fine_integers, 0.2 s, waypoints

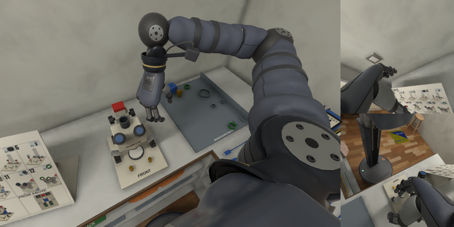R 367 -244 278, 0 -37 -93, -31 88 -36, 50, tips 15 14 124, 24 79 125, 7 79 125, -10 40 66, -21 39 60. L 550 200 443, 0 0 -100, -100 0 0, 96, tips 15 12 123, 21 -106 124, 4 -106 125, -13 -107 122, -28 -104 102. Base. Head -40 50. Camera 109 -50 645, 49 -41 -77, -64 -76 0
36728,-24447,27767,4822,-29906,5797,5010,1521,1423,12429,2397,7921,12523,679,7944,12480,-963,4043,6570,-2133,3876,6001,55032,20010,44339,22214,-22202,-2,9600,1508,1198,12309,2108,-10568,12423,400,-10622,12529,-1252,-10687,12156,-2814,-10439,10221,0,0,0,-7007,8796

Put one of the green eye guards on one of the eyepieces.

38396,-26757,26529,2342,-30093,5260,5027,1529,1485,12429,2395,7939,12525,676,7949,12476,-967,4044,6518,-2115,3870,6008,55024,20024,44333,22218,-22203,-6,9600,1508,1198,12309,2108,-10568,12423,400,-10622,12529,-1252,-10687,12155,-2814,-10439,10221,-1,-1,-1,-6996,8768
